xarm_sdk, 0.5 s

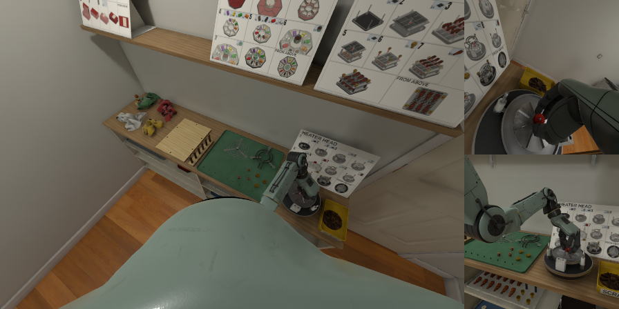R 374 -436 969, 0 -1 -100, -76 -64 1, 18, tips 19 36 148, 31 74 149, 8 74 149, -13 51 67. Base. Camera 102 -7 1807, 56 -5 -83, -10 -100 0
arm.set_servo_cartesian([374.0, -436.5, 969.3, 179.7, -0.4, -49.9])
arm.set_gripper_position(135)
arm.move_thumb(18.7, 36.3, 148.3)
arm.move_index(30.5, 73.6, 149.1)
arm.move_middle(7.8, 74.0, 149.5)
arm.move_ring(-13.4, 51.3, 66.9)
base.move(0.0, 0.0, 0.0)

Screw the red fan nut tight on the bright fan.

arm.set_servo_cartesian([374.0, -436.4, 969.2, 180.0, 0.0, -52.4])
arm.set_gripper_position(34)
arm.move_thumb(18.5, 39.1, 148.2)
arm.move_index(30.5, 72.8, 149.2)
arm.move_middle(7.8, 73.1, 149.4)
arm.move_ring(-13.3, 51.3, 66.8)
base.move(0.2, 0.1, 0.0)
